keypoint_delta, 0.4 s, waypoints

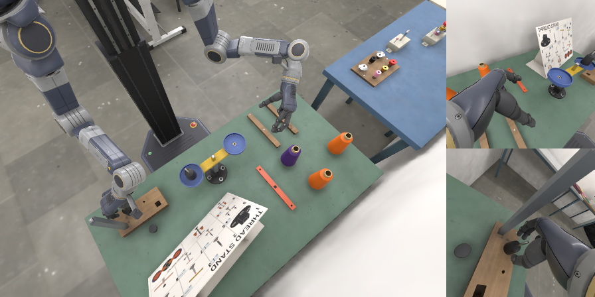R -373 814 116, 0 100 1, -89 0 -46, 46, tips 15 16 125, 24 78 125, 6 77 125, -10 40 66, -21 39 60. L 158 697 429, -57 79 -23, -38 0 93, 96, tips 15 11 124, 24 -103 125, 6 -104 125, -10 -40 66, -22 -39 60. Base. Camera 900, -1 92 40, 100 1 0

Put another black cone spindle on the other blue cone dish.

R499517500483499490519499509t500509500i500490500m500491500r500500500l501500499 L500500500t500499500i500498500m500500500r500500500l500500500 B500500500
